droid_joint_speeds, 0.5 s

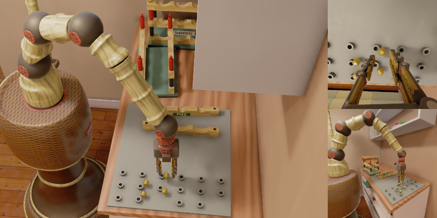R joints 20 24 34 82 0 38 58, 599 -201 80, 1 0 -100, 98 22 1, 38. Torso joints 237. Base. Camera 780 -1079 1484, -14 64 -76, 98 21 -1

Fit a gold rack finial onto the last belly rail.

[0.00, 0.01, 0.01, 0.00, 0.00, -0.02, 0.00, 0.72, 0.000, 0.000, 0.000, 0.000]
